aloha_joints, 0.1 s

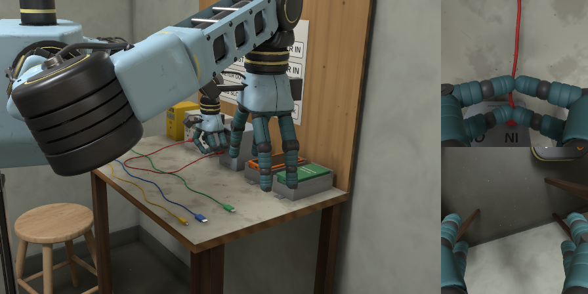R joints 154 85 -131 122 -74 106 128, 351 -354 283, 0 0 -100, 0 100 0, 112, tips 19 -66 131, 19 66 131, -19 66 131, -19 -66 131. L joints 69 64 -84 92 81 -78 -43, 478 353 42, 0 0 -100, -32 95 0, 0, tips 19 7 108, 19 -6 109, -19 -8 111, -19 5 108. Torso joints 670. Base. Camera 102 -947 520, 29 90 -32, 96 -29 2
[1.209, 1.123, -1.466, 1.610, 1.407, -1.358, -0.753, 0.00, 0.019, 0.007, 0.108, 0.019, -0.006, 0.109, -0.019, -0.008, 0.111, -0.019, 0.005, 0.108, 2.683, 1.486, -2.289, 2.133, -1.287, 1.858, 2.227, 1.00, 0.019, -0.066, 0.131, 0.019, 0.066, 0.131, -0.019, 0.066, 0.131, -0.019, -0.066, 0.131, 0.670, 0.000, 0.000, 0.000]

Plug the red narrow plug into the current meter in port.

[1.207, 1.136, -1.463, 1.627, 1.405, -1.356, -0.739, 0.00, 0.019, 0.007, 0.108, 0.019, -0.004, 0.108, -0.019, -0.003, 0.108, -0.019, 0.004, 0.107, 2.683, 1.483, -2.289, 2.132, -1.286, 1.856, 2.228, 1.00, 0.019, -0.066, 0.131, 0.019, 0.066, 0.131, -0.019, 0.066, 0.131, -0.019, -0.066, 0.131, 0.670, 0.000, 0.000, 0.000]
